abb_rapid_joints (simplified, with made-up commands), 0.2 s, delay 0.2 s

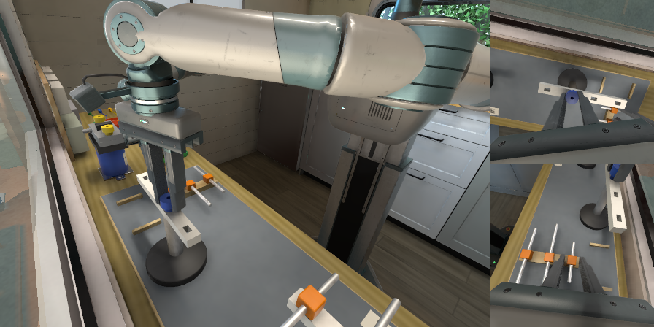R joints 85 55 -92 89 -65 63 -61, 654 -265 69, 5 55 -83, 100 -6 2, 37. L joints 97 -5 -92 45 -83 93 67, 735 -70 166, -1 0 -100, 29 -96 -1, 30. Torso joints 753. Base. Camera 872 259 436, -61 -62 -49, -73 68 5
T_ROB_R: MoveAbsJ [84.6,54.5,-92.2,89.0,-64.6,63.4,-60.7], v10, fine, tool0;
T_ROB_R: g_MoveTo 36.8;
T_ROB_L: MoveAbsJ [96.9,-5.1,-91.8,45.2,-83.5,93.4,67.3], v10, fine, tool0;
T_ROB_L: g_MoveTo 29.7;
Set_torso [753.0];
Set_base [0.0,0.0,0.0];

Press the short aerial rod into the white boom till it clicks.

T_ROB_R: MoveAbsJ [84.1,54.4,-92.3,89.3,-65.2,62.5,-60.6], v10, fine, tool0;
T_ROB_L: MoveAbsJ [96.9,-5.3,-91.8,44.7,-83.5,93.5,67.0], v10, fine, tool0;
T_ROB_L: g_MoveTo 0.0;
Set_base [-0.1,0.0,0.0];
